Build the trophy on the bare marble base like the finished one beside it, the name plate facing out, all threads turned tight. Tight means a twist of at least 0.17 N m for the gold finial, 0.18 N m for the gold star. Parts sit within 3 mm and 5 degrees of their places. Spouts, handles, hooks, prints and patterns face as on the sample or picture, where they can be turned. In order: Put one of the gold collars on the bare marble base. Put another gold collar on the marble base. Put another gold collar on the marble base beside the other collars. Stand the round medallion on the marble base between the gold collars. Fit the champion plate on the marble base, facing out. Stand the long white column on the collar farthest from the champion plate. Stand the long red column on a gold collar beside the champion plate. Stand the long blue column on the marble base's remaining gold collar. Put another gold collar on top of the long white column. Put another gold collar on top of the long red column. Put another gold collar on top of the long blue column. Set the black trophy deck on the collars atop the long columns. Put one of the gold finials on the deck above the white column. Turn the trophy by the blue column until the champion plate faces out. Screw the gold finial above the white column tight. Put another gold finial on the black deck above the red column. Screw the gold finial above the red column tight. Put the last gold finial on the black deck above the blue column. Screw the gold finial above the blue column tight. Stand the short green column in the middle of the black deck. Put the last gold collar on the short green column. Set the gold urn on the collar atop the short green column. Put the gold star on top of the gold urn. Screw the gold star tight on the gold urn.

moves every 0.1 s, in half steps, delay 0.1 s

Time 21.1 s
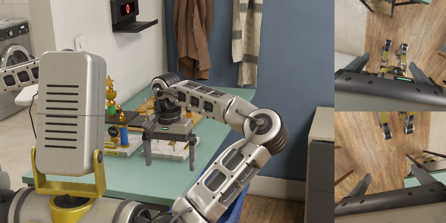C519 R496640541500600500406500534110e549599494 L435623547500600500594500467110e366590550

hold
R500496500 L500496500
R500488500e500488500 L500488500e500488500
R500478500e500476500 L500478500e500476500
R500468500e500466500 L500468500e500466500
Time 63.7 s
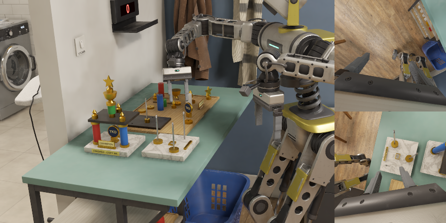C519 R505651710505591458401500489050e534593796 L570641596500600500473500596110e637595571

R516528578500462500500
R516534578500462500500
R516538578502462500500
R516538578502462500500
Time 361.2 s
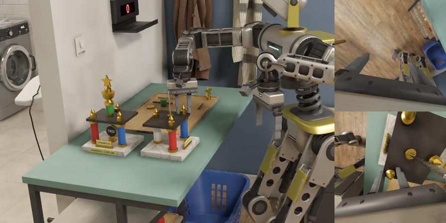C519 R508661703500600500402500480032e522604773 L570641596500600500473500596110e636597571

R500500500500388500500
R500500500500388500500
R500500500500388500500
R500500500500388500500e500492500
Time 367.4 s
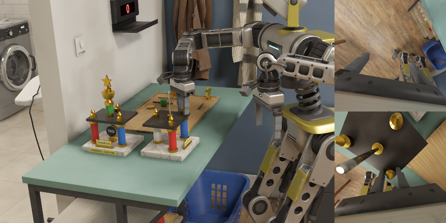C519 R508661703500600500442500581032e522605773 L570641596500600500473500596110e636596571

R500500500500388500500
R500500500500388500500
R500500500500390500500
R500500500500390500500e500492500
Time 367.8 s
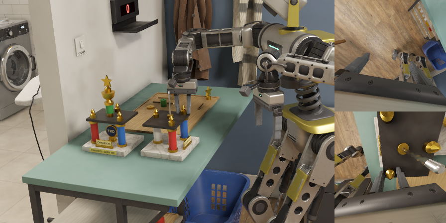C519 R508661703500600500401500511032e522605773 L570641596500600500473500596110e636596571

R500500500500388500500
R500500500500388500500
R500502500500388498500
R500500500500388498500
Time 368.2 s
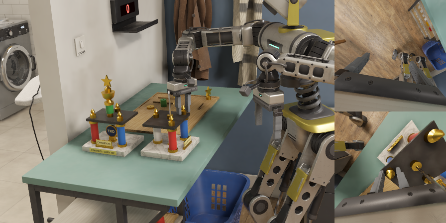C519 R508661703500600500425500434032e522604773 L570641596500600500473500596110e637595571

R500500500500390500500
R500498500498390500500
R500500500498388500500
R500500500500388500500
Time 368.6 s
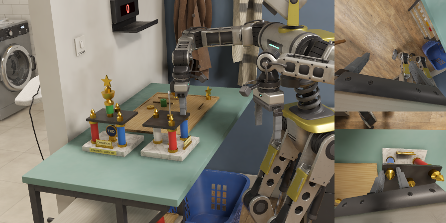C519 R508661703500600500498500400032e522603773 L570641596500600500473500596110e637596571

R500500500500388500500
R500500500500388500500e498490498
R500500502500390500500 Le498504500
R500498500500398500500
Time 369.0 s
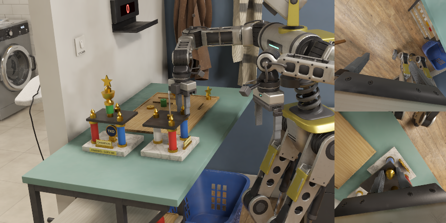C519 R508662703500600500573500431032e522602773 L570641596500600500473500596110e636597571

R500498500500434500500
R500504500
hold
R500500500500500500468
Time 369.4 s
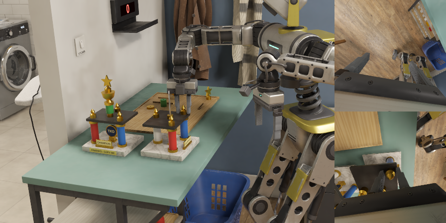C519 R508661703501600500597500474032e522601773 L570641596500600500473500596110e637596571

hold
hold
hold
R500500500500508500500
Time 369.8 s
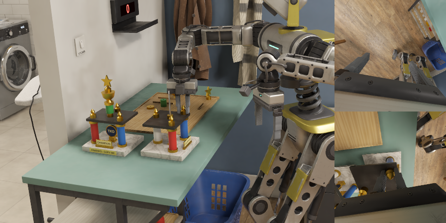C519 R508661703501600500597499475023e522601773 L570641596500600500473500596110e637596571

R500500500500546500500
R500500500500588500500
R500500500500608500500
R500500500500612500500
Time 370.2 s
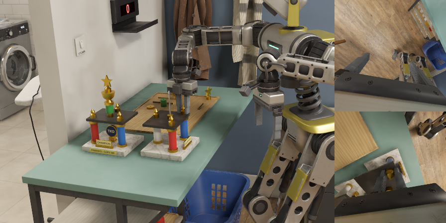C519 R508661703501600500577499436023e522601773 L570641596500600500473500596110e637596571

R500500500500612500500
R500500500502610500500
R500500500502610500500
R500500500500612500500
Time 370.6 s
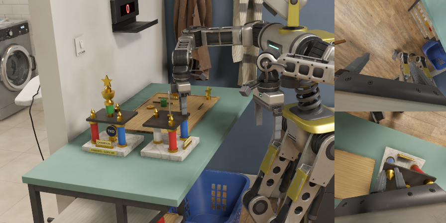C519 R508661703501600500505500400023e522602773 L570641596500600500473500596110e637596571

R500500500500612502500
R500500500502612500500
R500500500502612500500
R500500500500612500500e500498500
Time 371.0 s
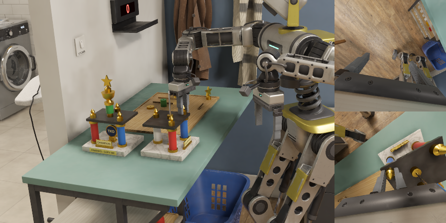C519 R508661703501600500429500430023e522604773 L570641596500600500473500596110e637596571

R500500500500612500500
R500500500500612500500
R500500500500610500500
R500500500502610500500
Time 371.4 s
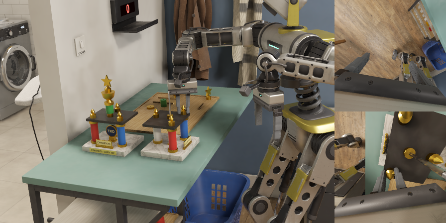C519 R508662703500600500400500505023e522604773 L570641596500600500473500596110e637596571

R500500500502612500500
R500500500500612500500
R500500500500612500500e500500500
R500500500500612500500
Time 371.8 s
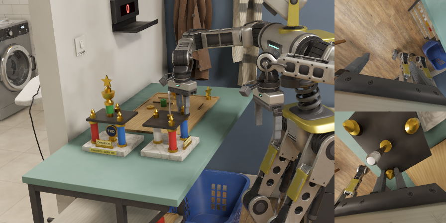C519 R508662703500600500436500577023e522605773 L570641596500600500473500596110e637596571

R500500500500612500500
R500500500500612500500
R500500500502612500500
R500500500502610500500
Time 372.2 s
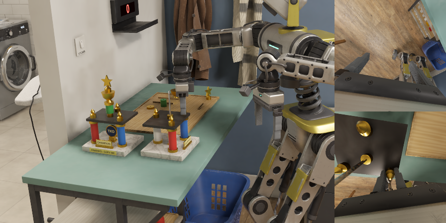C519 R508662703500600500515500599023e522606774 L570641596500600500473500596110e637596571

R500500500500600500500
R500500500500584500500e500500500
R500500500500560500500
R500500500500538500510
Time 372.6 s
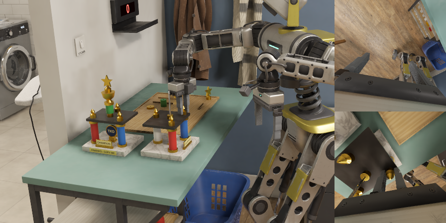C519 R508662703500600500574500567023e523607773 L570641596500600500473500596110e637596571

R500500500500518500509
R500500500500506500500
hold
hold
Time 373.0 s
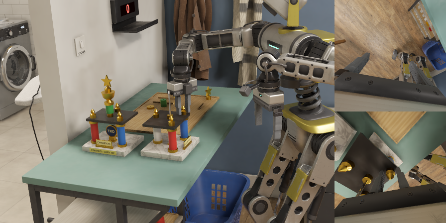C519 R508662703500600500582500557032e523607774 L570641596500600500473500596110e637596571

hold
R500500500500454500500
R500500500500408500500
R500500500500390500500
R500500500500388500500
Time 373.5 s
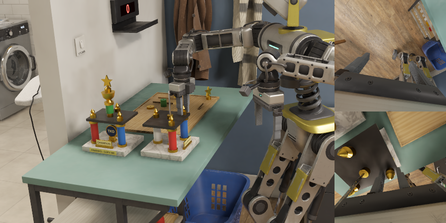C519 R508662703500600500550500587032e523607773 L570641596500600500473500596110e637596571

R500500500500388500500
R500500500500388500500e498486500
R500500500500388500500
R500500500500388500500
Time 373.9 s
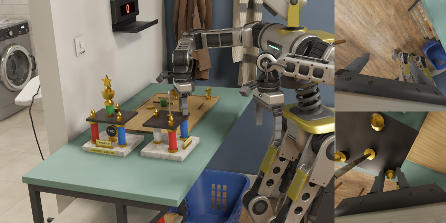C519 R508662703500600500469500595032e522605773 L570641596500600500473500596110e636596571

R500500500498390500500
R500500500498390500500
R498500500500388500500
R500500500500388500500
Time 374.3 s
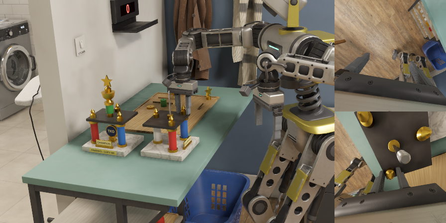C519 R508662703500600500409500542032e522605774 L570641596500600500473500596110e636597571

R500500500500388500500
R500500500500388500500
R500500500500390500500
R500500500500390500500e500492500
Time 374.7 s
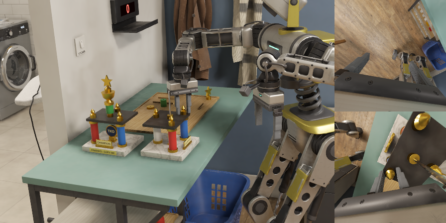C519 R508662703500600500408500460032e522604773 L570641596500600500473500596110e636597571

R500500500500388500500
R500500500500388500500
R500502500500388500500
R500500500500388500500
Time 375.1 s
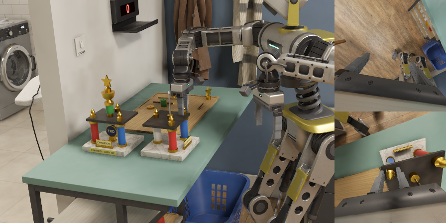C519 R508662703500600500467500405032e522603773 L570641596500600500473500596110e637596571

R500500500500390500500
R500500500500390498500
R500500500500388500500
R500500500500388500500
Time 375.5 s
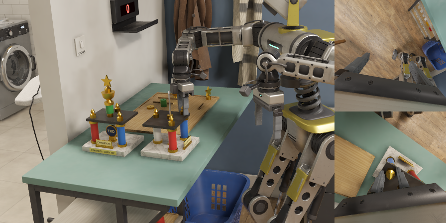C519 R508662703501600500548500412032e522603773 L570641596500600500473500596110e637596571

R500498500500388500500e500492500
R500498500500396500500 Le500502500
R500500500500436500500e500494500
R500502500500476500500 Le498506500
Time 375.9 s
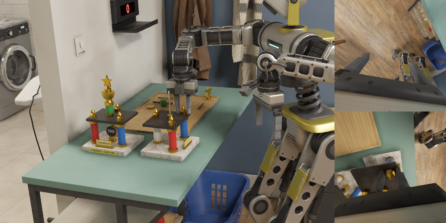C519 R508662703500600500596500470032e522602773 L570641596500600500473500596110e637595571

Re500496500
R500502502500500500468
R500496500500502500500
R500502502
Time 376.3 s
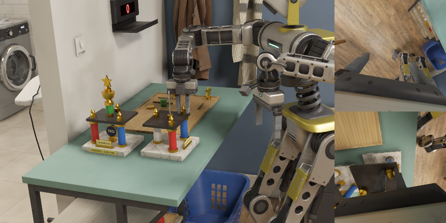C519 R508661703500600500597500475023e522601773 L570641596500600500473500596110e637595571

hold
R500502502500508500500
R500502502500542500500
R500502502500580500500
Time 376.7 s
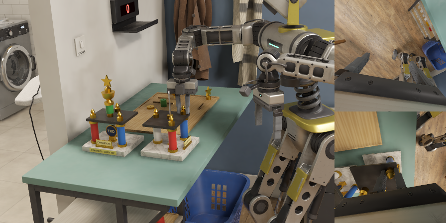C519 R508661703500600500595500469023e522601773 L570641596500600500473500596110e637595571

R500502502502598500500
R500502502502604500500
R500502502500604500500e500500500
R500502500500602500500
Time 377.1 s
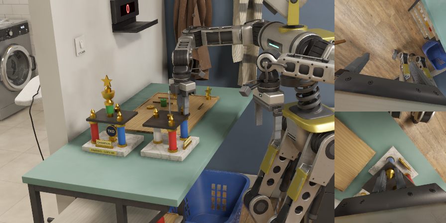C519 R508661703500600500550500414023e522602773 L570641596500600500473500596110e637595571

R500502500500602500500
R500502500500604500500
R500502500500602500500
R500502500500602500500e500500498
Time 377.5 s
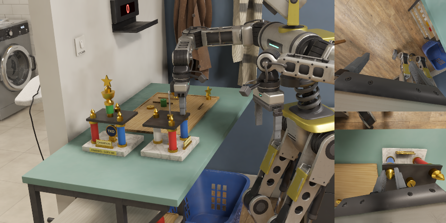C519 R508662703500600500476500403023e522603773 L570641596500600500473500596110e637595571

R500502500500602500500
R500502500500602500500
R500502500500602500500
R500502500500604500500
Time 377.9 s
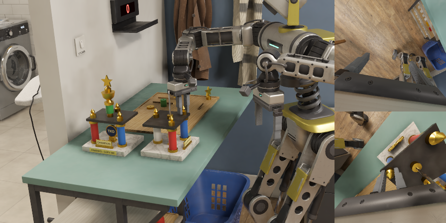C519 R508662703500600500416500446023e522603774 L570641596500600500473500596110e637595571

R500502500500604500500e500502498
R500502500500602500500
R500502498500602500500
R500500498500602498500
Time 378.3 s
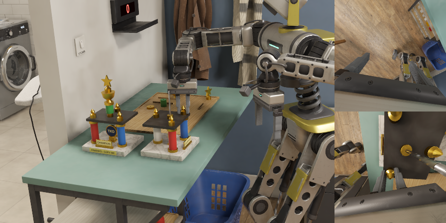C519 R508662703500600500402500519023e522604774 L570641596500600500473500596110e637596571

R500500500500604500500
R500500500500604500500e500500500
R500500500500604500500
R500500500500602500500
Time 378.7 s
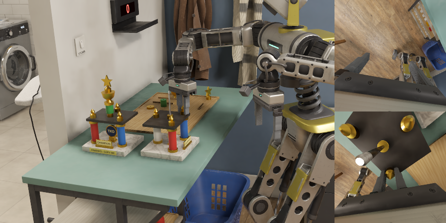C519 R508662703500600500442500582024e522605774 L570641596500600500473500596110e637596571

R500500500500594500500
R498500500500580500500
R498500500500558500500
R500500500500536500500
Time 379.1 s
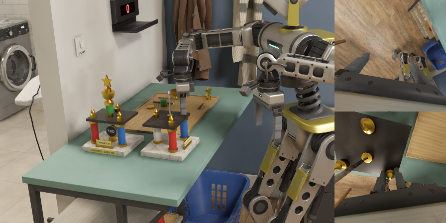C519 R508662703500600500502500600023e522606774 L570641596500600500473500596110e637596571

R500500500500518500500
hold
hold
R500500500500502500510
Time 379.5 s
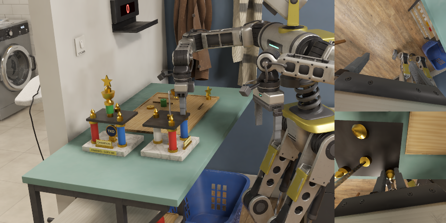C519 R508662703500600500513500599023e523606774 L570641596500600500473500596110e637596571

R500500500500502500509
hold
hold
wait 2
R500474502e498482500
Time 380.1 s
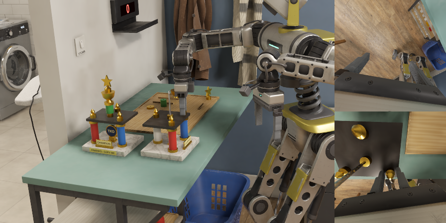C519 R508662703500600500514500599032e523606774 L570641596500600500473500596110e637596571

R498446509500498500500e499470506
R494434534500494500500e506464527
R490442562500490500500 Le500502500
R487470585500486498500e530488569
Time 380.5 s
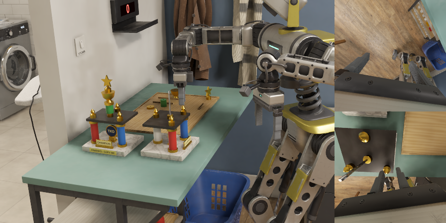C519 R507651708500600500511500599032e523601776 L570641596500600500473500596110e636596571

R486500598500484500500
R485522606502484500500
R483522604500484500500
R483522603500482500500
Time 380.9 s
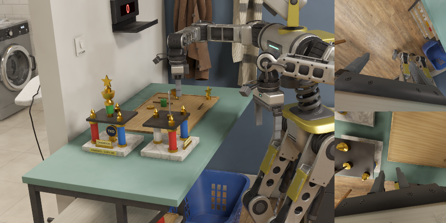C519 R504651729500600500499500600032e531600793 L570641596500600500473500596110e637596571

R483522604502482500500
R483520604502484500500
R485522604500484500500
R484522602500484500500
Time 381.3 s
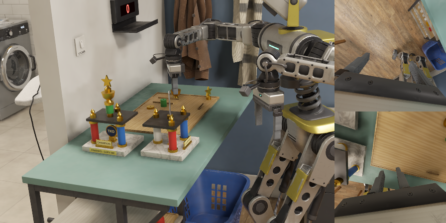C519 R500656752500600500487500599032e544601807 L570641596500600500473500596110e637596571

R483522603500484500512
R483520604500482500500
R483522604500482500500
R483522603500484500500
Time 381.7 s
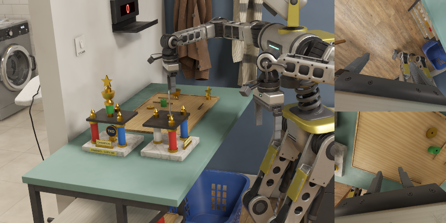C519 R497660774501600500474501597044e555601815 L570641596500600500473500596110e637596571

R484522602502484500500
R484520602502482502500
R485522604500482502500
R483522604500484500500
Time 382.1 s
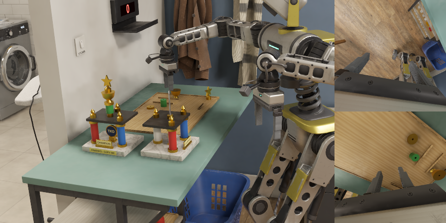C519 R493665797500600500462500593044e561601818 L570641596500600500473500596110e637596571

R484524600500484500500
R485536579500486502500
R491548558502490502500
R495546532502494500500
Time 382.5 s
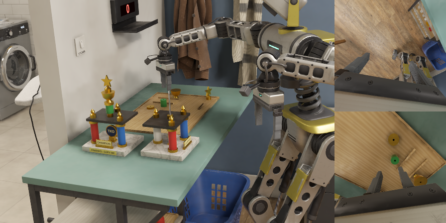C519 R490672816500600500453500588044e561602818 L570641596500600500473500596110e637596571

R498538511
R500530500
R500522500e493498497
hold
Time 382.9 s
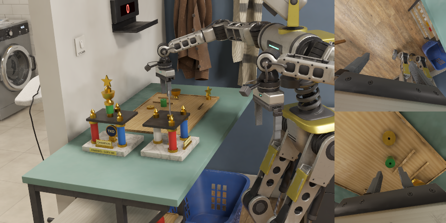C519 R490680819501600500451500587044e559604817 L570641596500600500473500596110e637596571

R498502498
hold
hold
hold
R489510496500496500500
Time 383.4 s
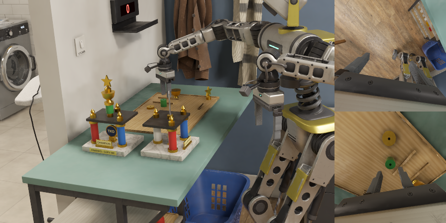C519 R490681819501600500451500587044e558603817 L570641596500600500473500596110e637596571

R478522493500494502500
R480528492500494502500
R489528496
R496524499
